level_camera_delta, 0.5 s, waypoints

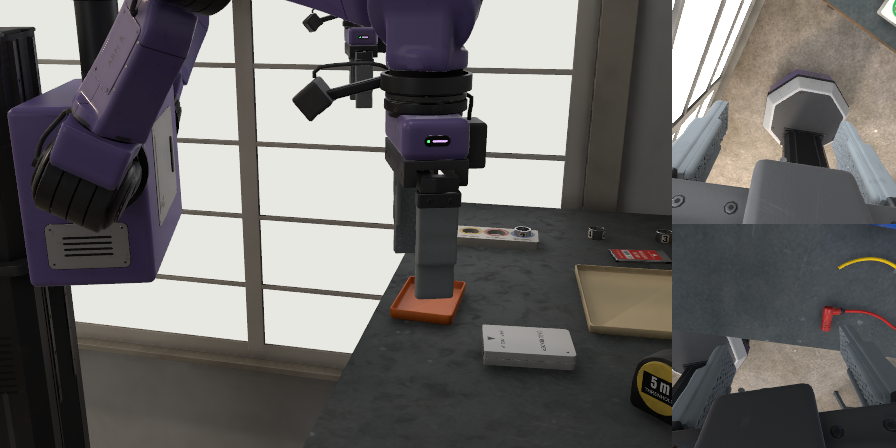R 68 215 585, 0 100 0, 8 0 -100, 94. L 43 192 1365, 0 100 0, 8 0 -100, 94. Base. Camera 408, 0 30 95, 100 1 0

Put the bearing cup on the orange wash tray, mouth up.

R499501497 L502501498 B531497376
